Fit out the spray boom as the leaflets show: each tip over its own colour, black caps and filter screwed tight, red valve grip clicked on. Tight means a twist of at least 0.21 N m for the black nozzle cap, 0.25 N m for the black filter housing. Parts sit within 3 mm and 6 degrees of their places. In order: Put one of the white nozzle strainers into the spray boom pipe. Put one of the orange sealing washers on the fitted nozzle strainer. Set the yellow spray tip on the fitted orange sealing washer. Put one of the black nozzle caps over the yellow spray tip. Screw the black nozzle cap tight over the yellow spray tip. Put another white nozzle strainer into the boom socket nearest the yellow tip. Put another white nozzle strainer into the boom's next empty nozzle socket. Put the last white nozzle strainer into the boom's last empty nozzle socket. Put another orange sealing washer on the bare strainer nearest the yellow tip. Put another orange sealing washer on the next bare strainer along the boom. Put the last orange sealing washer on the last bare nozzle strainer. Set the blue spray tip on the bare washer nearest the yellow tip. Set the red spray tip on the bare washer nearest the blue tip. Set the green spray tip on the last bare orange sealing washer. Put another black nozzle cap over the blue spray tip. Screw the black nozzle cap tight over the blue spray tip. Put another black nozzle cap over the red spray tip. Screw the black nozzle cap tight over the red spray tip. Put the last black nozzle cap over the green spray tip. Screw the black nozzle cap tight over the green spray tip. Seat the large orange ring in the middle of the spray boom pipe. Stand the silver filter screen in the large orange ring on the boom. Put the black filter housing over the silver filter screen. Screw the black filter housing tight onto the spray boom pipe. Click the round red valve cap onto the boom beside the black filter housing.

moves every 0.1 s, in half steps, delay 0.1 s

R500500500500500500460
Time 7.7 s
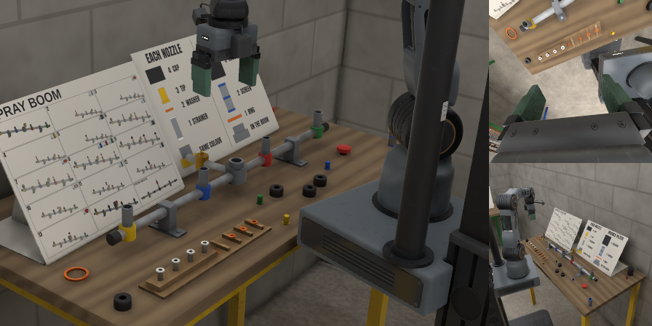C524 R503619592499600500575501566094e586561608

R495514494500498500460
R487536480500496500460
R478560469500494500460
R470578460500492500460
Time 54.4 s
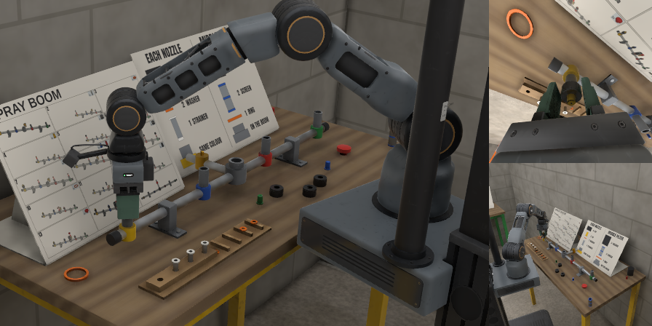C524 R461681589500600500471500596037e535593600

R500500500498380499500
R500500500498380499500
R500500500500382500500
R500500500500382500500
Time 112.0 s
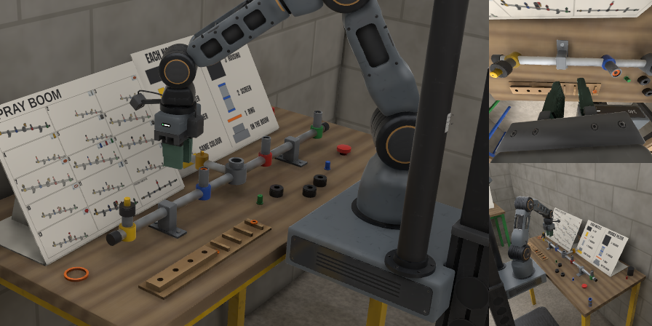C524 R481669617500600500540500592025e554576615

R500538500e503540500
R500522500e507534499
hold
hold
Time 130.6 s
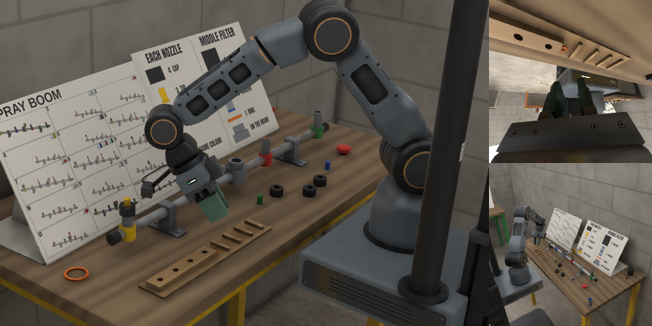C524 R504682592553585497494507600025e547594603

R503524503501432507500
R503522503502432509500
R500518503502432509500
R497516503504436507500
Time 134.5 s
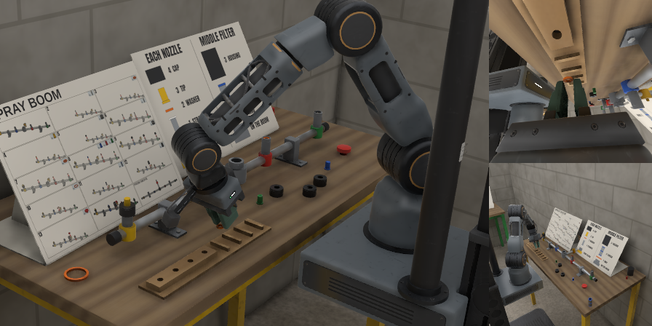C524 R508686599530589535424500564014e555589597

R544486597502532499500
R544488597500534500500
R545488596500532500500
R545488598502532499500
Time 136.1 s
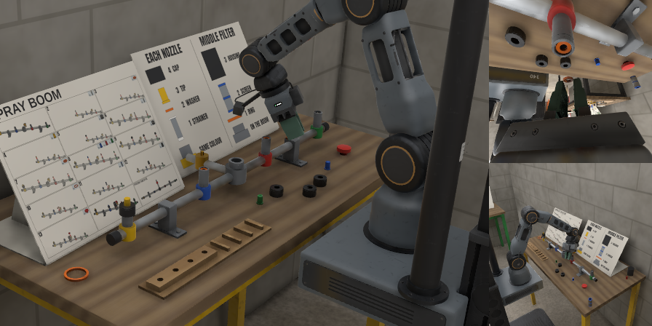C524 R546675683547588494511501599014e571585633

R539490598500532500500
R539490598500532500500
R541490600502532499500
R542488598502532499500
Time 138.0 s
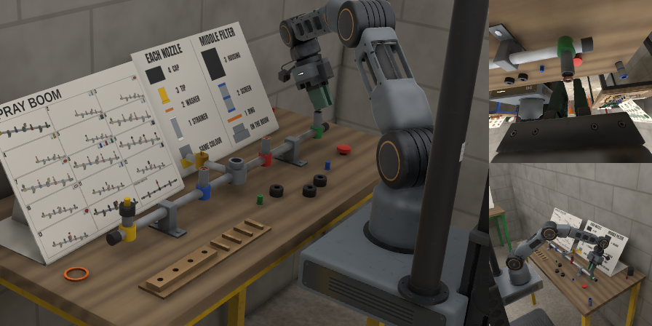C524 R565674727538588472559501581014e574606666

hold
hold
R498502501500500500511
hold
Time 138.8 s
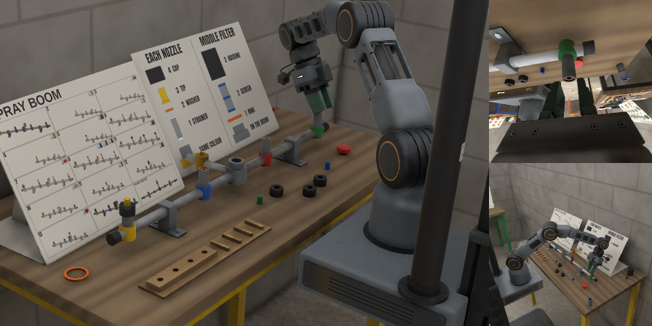C524 R564676727538588472559501581024e574606666

hold
hold
R502480487503500500505
R502468472503500503500
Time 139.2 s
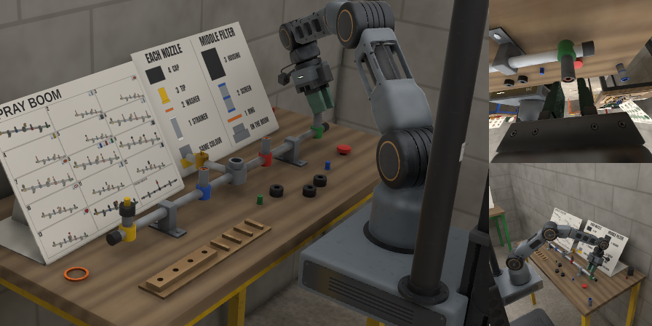C524 R564676727538588472559501581025e574607666

R503490448513500518500
R502524429524500534500
R504538412528500539500
R502544411527500537500
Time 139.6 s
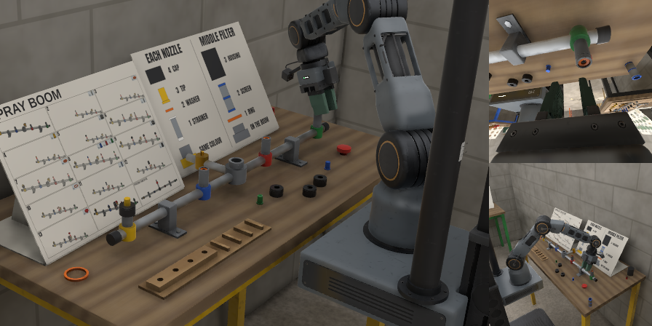C524 R565675717526595481559500581030e579594654

R502554422523500533500
R503558436518500527500
R502562459510500515500
R501558480
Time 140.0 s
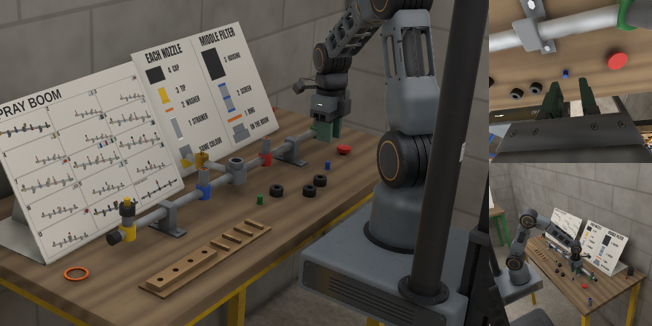C524 R566686701502600499558500581030e585584639

R499536493
hold
R502500499
hold
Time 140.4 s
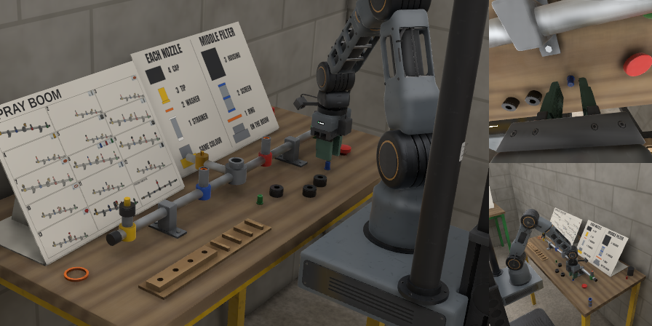C524 R566694698500600500559500581030e585585641

hold
hold
hold
R500512500
R502524499
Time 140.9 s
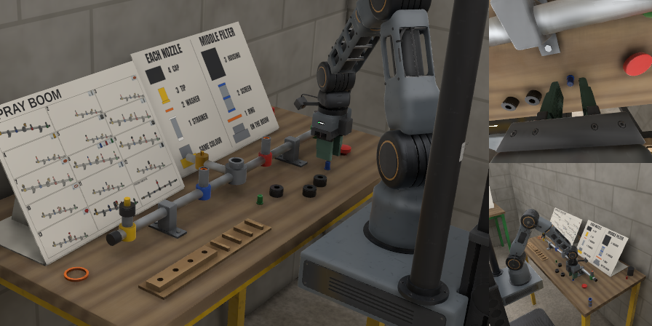C524 R566694698500600500559500581030e585585641

R502528499
R502524499
R502516499
hold
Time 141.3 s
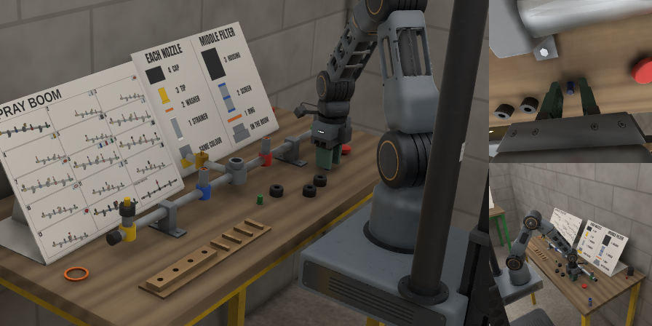C524 R566700698500600500559500581030e584587645

hold
hold
R500500500500500500479
hold
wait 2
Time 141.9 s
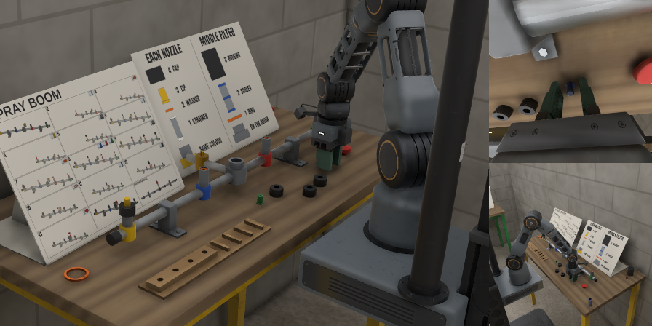C524 R566700698500600500559500581029e584587645

hold
hold
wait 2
R500498500500500500497
hold
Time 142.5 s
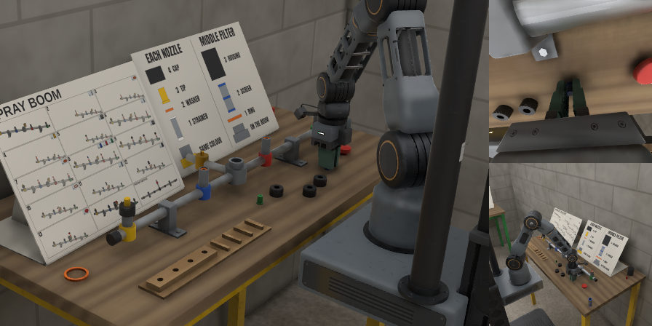C524 R566700698500600500559500581011e584587645

hold
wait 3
R495476497
R487452490
R463450469
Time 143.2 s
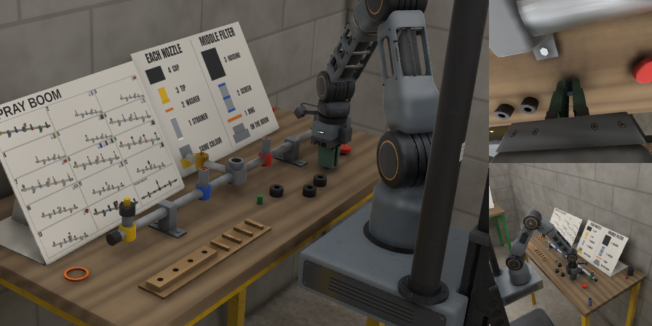C524 R566698697500600500559500581011e584586643

R437462448
R422470437
R421472433
R421474433
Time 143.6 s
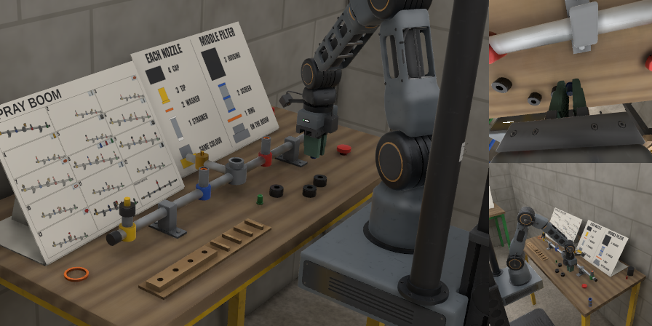C524 R554689688500600500559500581011e583582633

R420474434
R420474434
R420474434
R420476434
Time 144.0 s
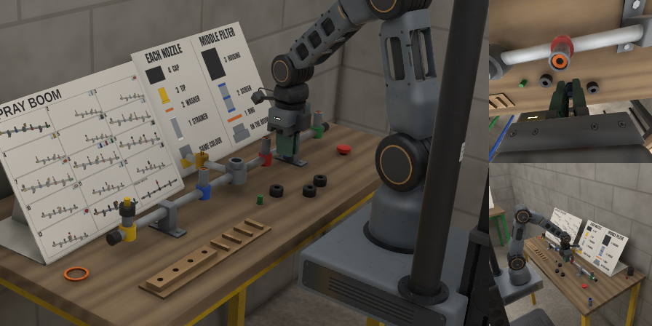C524 R537683673500600500559500581011e581580625

R419474433
R420474434
R420474434
R419474433
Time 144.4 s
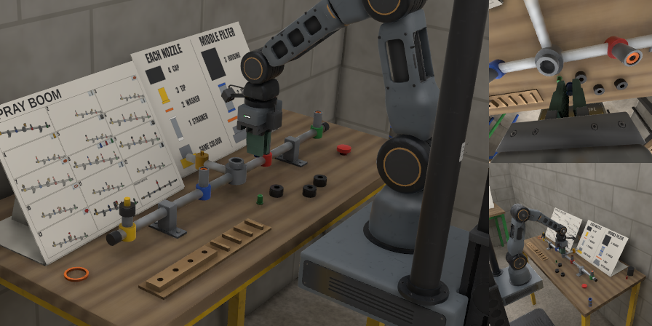C524 R520678659500600500559500581011e578580621

R419474433500502500500
R419476433
R422478437
R440496451
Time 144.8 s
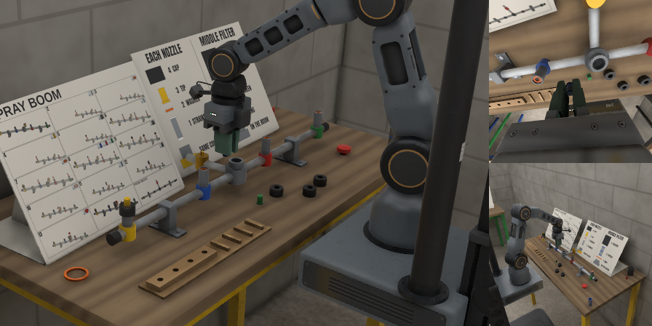C524 R503672645500600500559499581011e572581618

R461514470
R480514486
R493506495
hold
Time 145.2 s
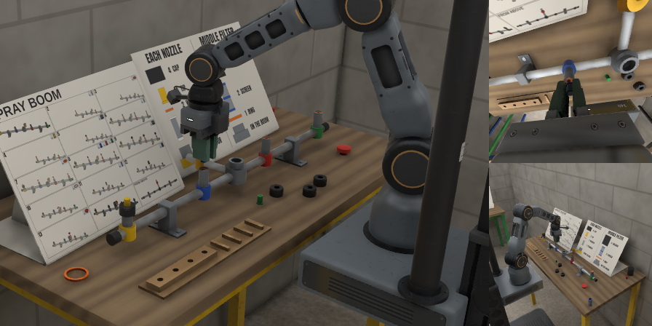C524 R494673637501600500559500581011e565583617

hold
hold
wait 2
R502508496
R503516495
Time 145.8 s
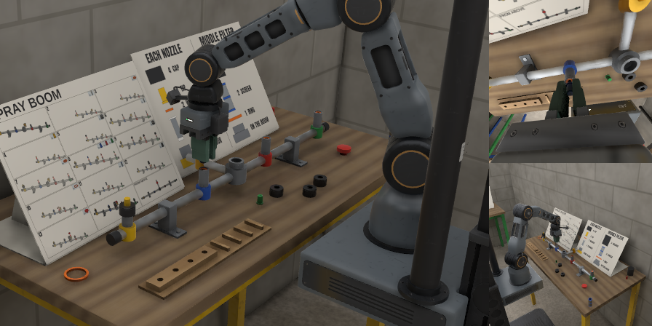C524 R494673637500600500559500581011e565583617

R502518496
R502516499
hold
hold
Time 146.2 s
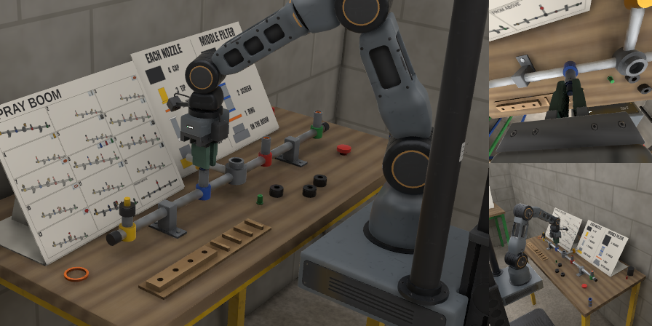C524 R494676636500600500559500581011e564584617

hold
R500500500
R500500500500500500511
hold
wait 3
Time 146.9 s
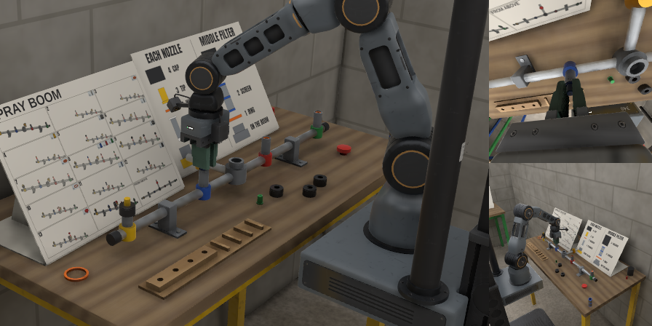C524 R494677636500600500559500581015e564584617

hold
hold
hold
R500484500
R500464500
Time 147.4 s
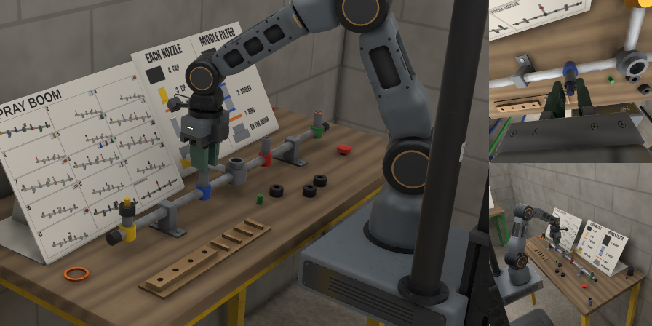C524 R494676636500600500559500581022e564584617

R500448500
R500444500
R500450500
R500462500
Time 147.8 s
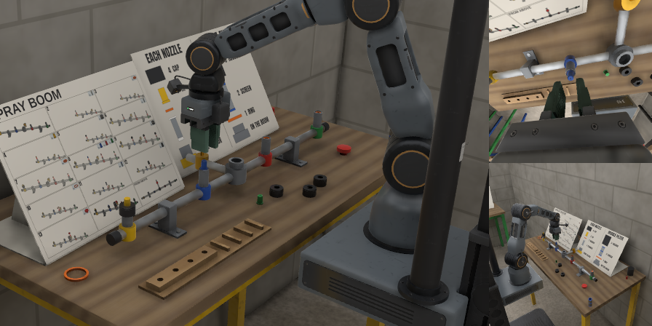C524 R494665636500600500559500581022e568582616

R500478500
hold
hold
hold
B504500500
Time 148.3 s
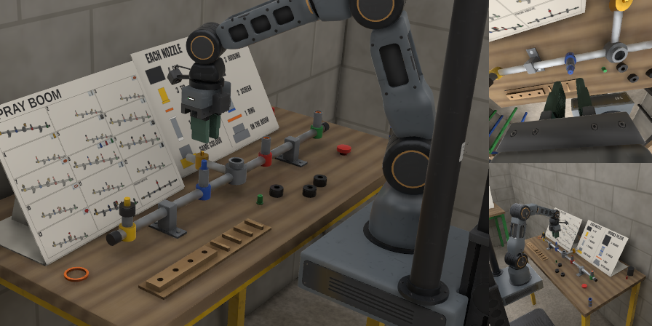C524 R494661636500600500559500581022e570581616

B515500500
B525500500
R495502504 B525500500
B515500500
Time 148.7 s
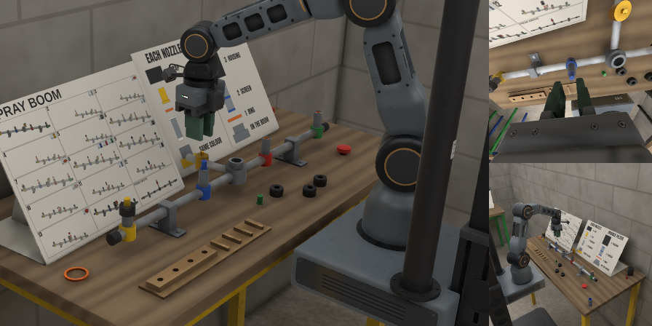C524 R489661639500600500559500581022e566581619

hold
hold
hold
hold
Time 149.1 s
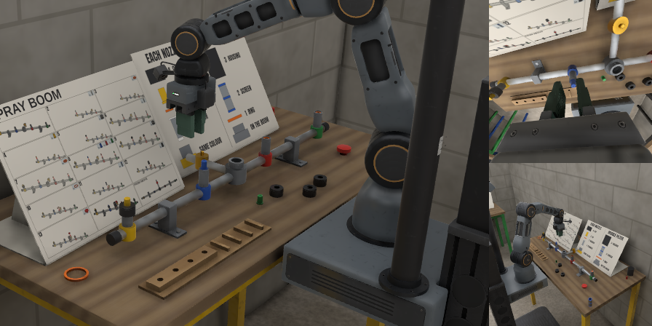C524 R486661642500600500559500581022e562582621

R518504521503500503503
R539508543504502505500
R558512564505504506500
R567516575508504509500
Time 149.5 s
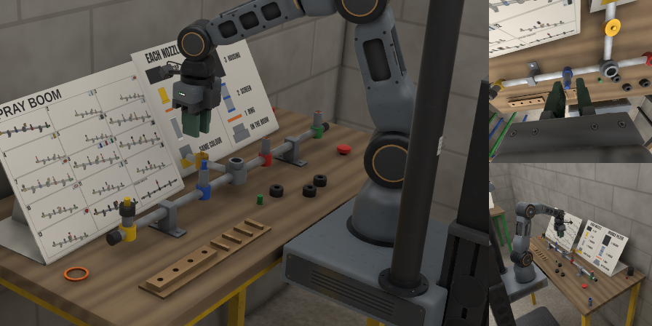C524 R490662646498600501560500580022e565581622

R572516581508504509500
R570516582508504509500
R567518585509504508500
R566516586508502506500
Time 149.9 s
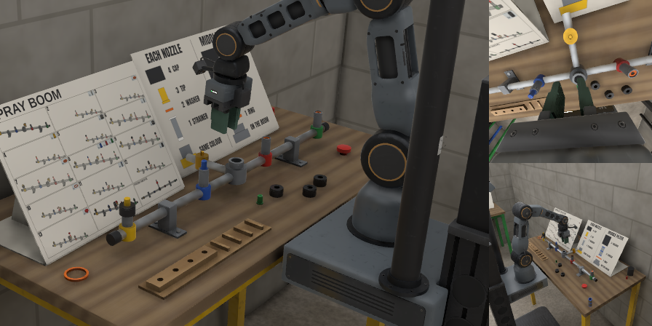C524 R505666663491599507562500578025e574579622

R563514588508502506500
R558516592509504508500
R554516596508504509500
R551516599508504509500
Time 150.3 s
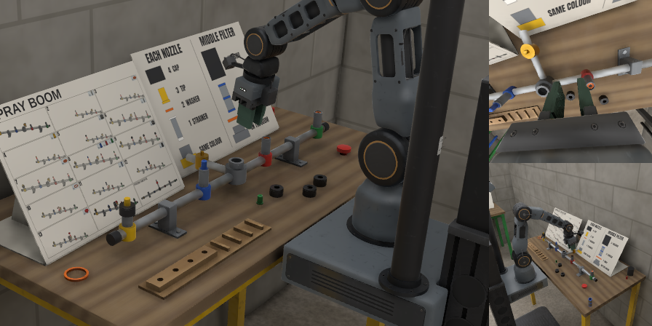C524 R518669682486598513564499577025e578578625

R546516600509504508500
R543514603509504508500
R537514605509504508500
R533516606509504508500
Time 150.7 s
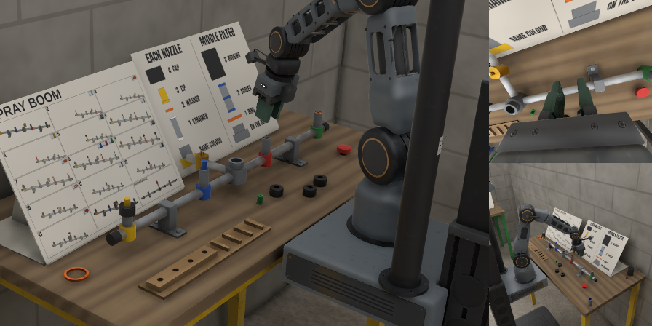C524 R529673704480596518566499575025e576580633

R529514607508504509500
R524514608508504509500
R521514611509504508500
R517514612508504506500
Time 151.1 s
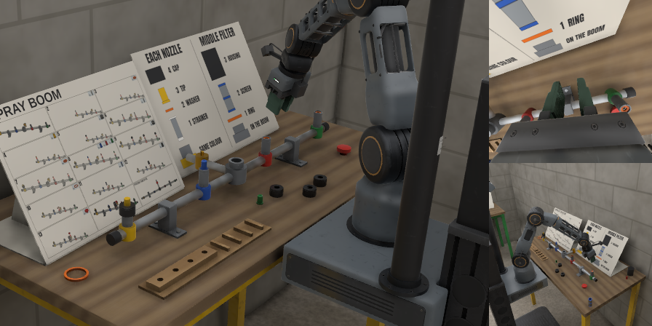C524 R535676726475594524568500573025e575585647

R516512610507502508500
R516512610507502508500
R516512610507504508500
R514514612508504509500
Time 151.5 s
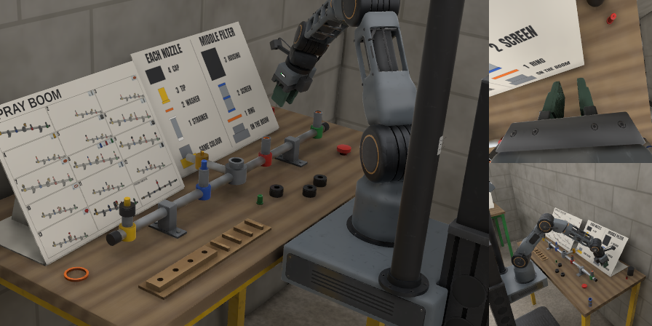C524 R539678750470591529570500572025e574595663

R516514613509504508500
R510516607508504506500
R490530593505502506500
R470544576
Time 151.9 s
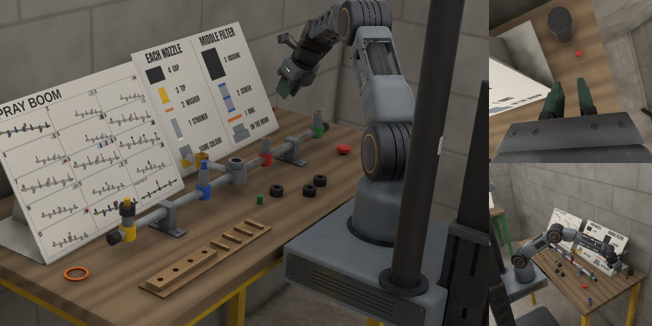C524 R543681773467588534572500570025e575611678

R466548550
R474544528503500500500
R486526512
R493508504
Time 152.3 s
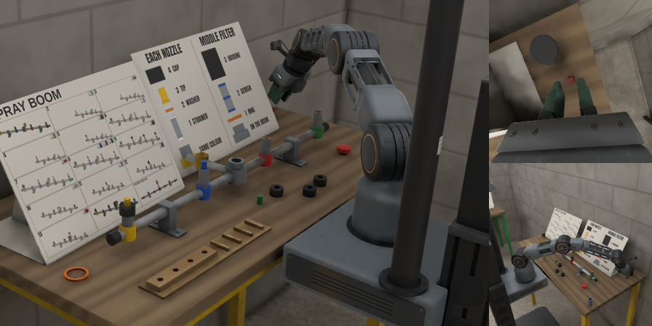C524 R538690785466587535572500570025e572629687

hold
hold
hold
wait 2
R494514505
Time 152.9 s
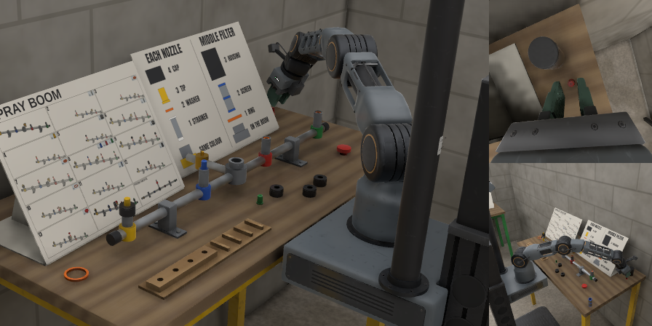C524 R537691786465587536572500570025e572630687

R489528512
R488534513
R489530512
R492518507
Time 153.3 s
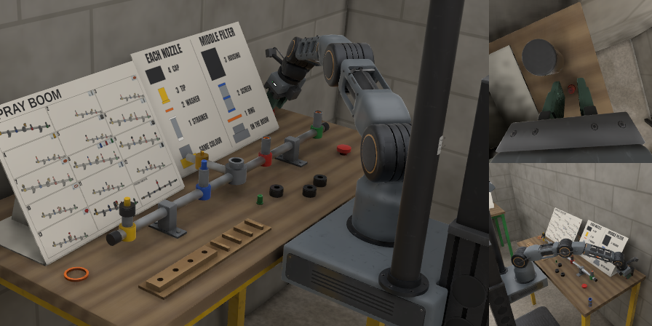C524 R535696787466587536572500570025e571636689

hold
hold
hold
hold
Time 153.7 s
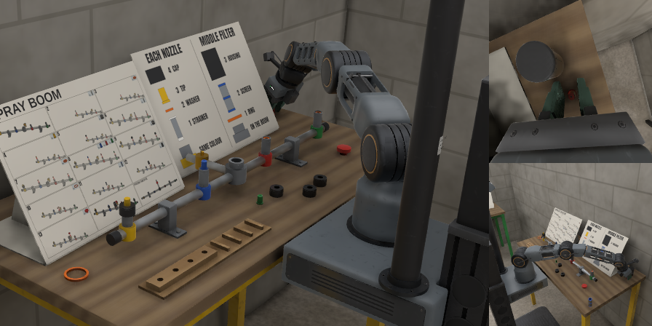C524 R534699788465587536572500570025e570640690

R500500500500500500484
hold
hold
hold
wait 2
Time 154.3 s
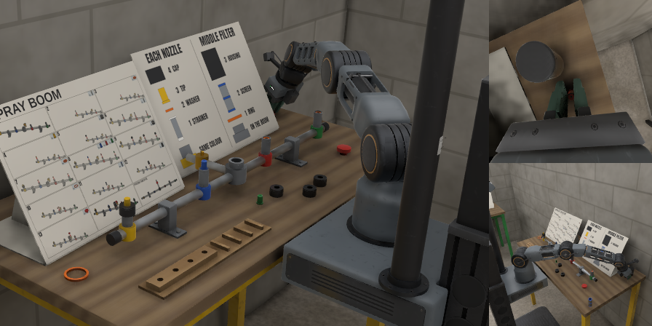C524 R534699788465587536572500570011e570640690

hold
hold
R508482493500500500497
R515464484
R520452480
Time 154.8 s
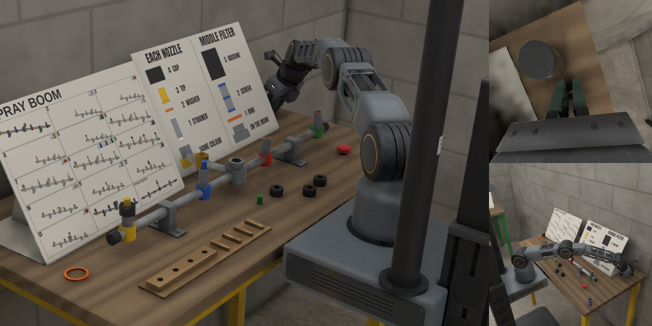C524 R535696787465587536572500570011e571638689

R520454480
R526454475
R531450465
R523456441498498501500
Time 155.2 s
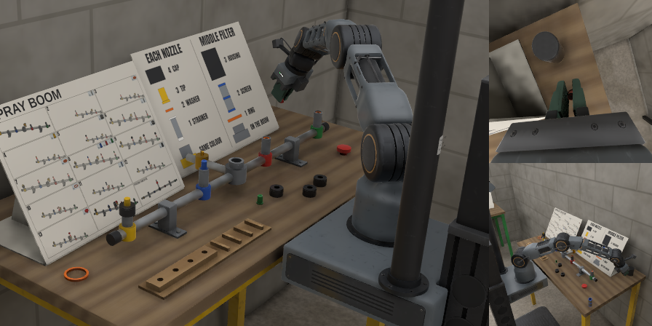C524 R540686782465587536572500570011e573624685

R505468414498496501500
R489478398500496500500
R481482395500494500500
R478486395499494498500
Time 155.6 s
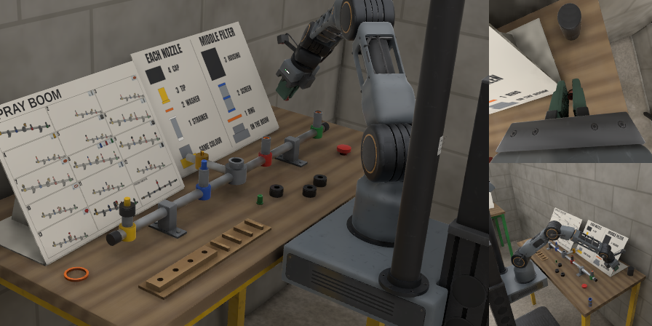C524 R541680764464586536570500571011e575604673

R478484392499494498500
R477484390497494500500
R478484392498494501500
R477486393500492500500
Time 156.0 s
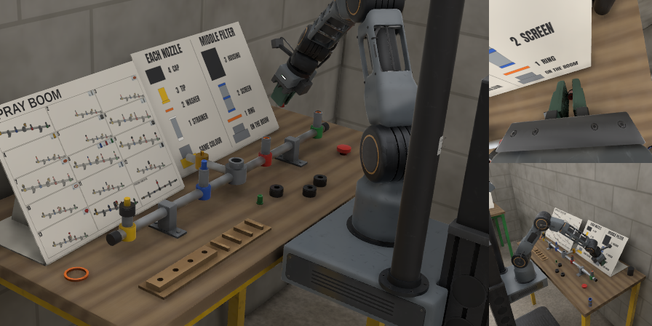C524 R536676740463586534567500574011e576590657

R477486393499492498500
R477484393497494500500
R477484393498494501500
R478484395500494500500
